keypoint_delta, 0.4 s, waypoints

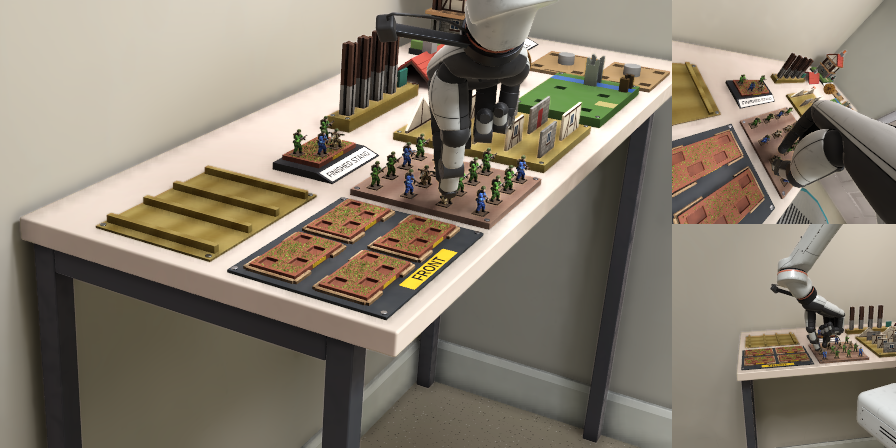R 150 457 1213, 1 100 3, -3 -3 100, 4, tips 21 49 176, 22 85 178, 9 62 105, -14 57 94, -30 56 85. Camera 501, 2 40 92, 100 -5 0

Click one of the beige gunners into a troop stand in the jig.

R501511500499501505500501496t500505500i500495500m500500500r500500500l500500500
